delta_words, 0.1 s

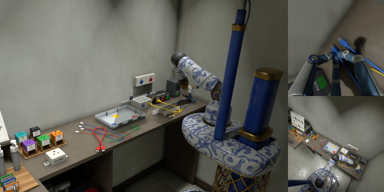R 405 727 1910, 39 75 53, -45 66 -61, 4, tips 0 -12 146, 12 6 146, -4 2 147. Base. Camera 1556, 2 36 93, 100 -5 0

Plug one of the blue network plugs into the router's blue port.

R up 14 close 4t500505500i495498500m504498500 B500500500
